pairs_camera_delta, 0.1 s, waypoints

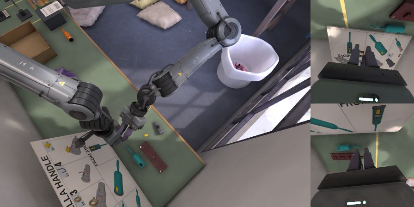R -161 146 654, 6 50 86, -71 -59 39, 15. L -137 134 680, -51 80 31, 71 59 -38, 21. Base. Camera 779, -1 -35 -94

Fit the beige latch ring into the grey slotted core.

R: position x=+0 y=+0 z=+0 rotation rx=+0.4 ry=-0.1 rz=+0.1 grip=-5 | L: position x=+0 y=+0 z=+0 rotation rx=+0.1 ry=+0.3 rz=+0.2 grip=+7 | base forward=+0 left=+0 turn_left=+0.0
